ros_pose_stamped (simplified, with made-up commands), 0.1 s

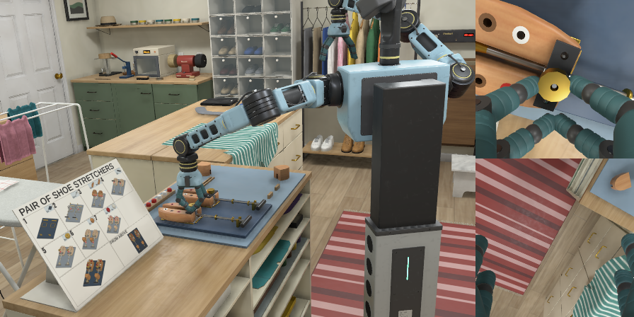R 468 62 1375, 0 0 -100, 0 100 0, 112, tips 19 -66 131, 19 66 131, -19 66 131, -19 -66 131. L 20 685 959, 0 1 -100, -15 -99 -1, 20, tips 20 17 130, 19 -18 131, -19 -5 127, -19 5 127. Base. Camera -1479 617 1605, 95 -6 -31, -8 -100 -5
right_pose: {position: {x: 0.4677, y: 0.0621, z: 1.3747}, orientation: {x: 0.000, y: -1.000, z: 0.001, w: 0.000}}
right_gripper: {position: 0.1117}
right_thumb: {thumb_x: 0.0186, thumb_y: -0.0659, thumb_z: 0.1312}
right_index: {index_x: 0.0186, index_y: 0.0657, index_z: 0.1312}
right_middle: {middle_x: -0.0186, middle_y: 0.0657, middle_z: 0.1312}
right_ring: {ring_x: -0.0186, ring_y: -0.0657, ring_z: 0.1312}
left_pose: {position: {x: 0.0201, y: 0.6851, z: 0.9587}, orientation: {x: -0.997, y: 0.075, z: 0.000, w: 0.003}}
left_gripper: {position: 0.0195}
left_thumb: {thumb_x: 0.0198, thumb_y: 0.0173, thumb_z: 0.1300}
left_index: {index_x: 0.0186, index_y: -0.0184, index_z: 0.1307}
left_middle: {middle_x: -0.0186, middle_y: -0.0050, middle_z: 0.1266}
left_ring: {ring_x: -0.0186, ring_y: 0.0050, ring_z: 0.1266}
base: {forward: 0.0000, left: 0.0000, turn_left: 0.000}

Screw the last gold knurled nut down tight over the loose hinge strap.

right_pose: {position: {x: 0.4676, y: 0.0622, z: 1.3747}, orientation: {x: 0.000, y: -1.000, z: 0.000, w: 0.000}}
left_pose: {position: {x: 0.0198, y: 0.6855, z: 0.9597}, orientation: {x: -0.997, y: 0.080, z: 0.000, w: 0.002}}
left_gripper: {position: 0.0148}
left_thumb: {thumb_x: 0.0198, thumb_y: 0.0183, thumb_z: 0.1300}
left_index: {index_x: 0.0186, index_y: -0.0194, index_z: 0.1307}
left_middle: {middle_x: -0.0186, middle_y: -0.0060, middle_z: 0.1266}
left_ring: {ring_x: -0.0186, ring_y: 0.0060, ring_z: 0.1266}
base: {forward: 0.0000, left: 0.0002, turn_left: 0.000}
